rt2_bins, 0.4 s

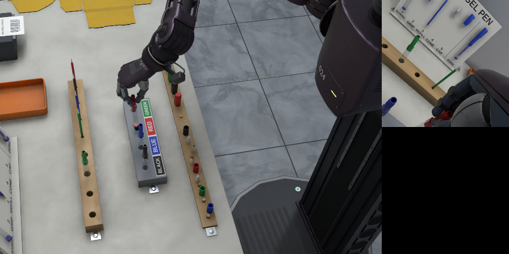R 521 -156 150, 1 0 -100, 100 -5 1, 3, tips 13 30 105, 20 45 105, 5 46 106, -8 34 53, -18 33 48. Base. Camera 670 664 1146, -21 -57 -80, -96 27 6

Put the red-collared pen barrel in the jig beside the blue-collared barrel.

0 124 127 125 128 128 128 254 128 128 128 128 128 128 128 128 128 128 128 128 128 128 128 128 128 128
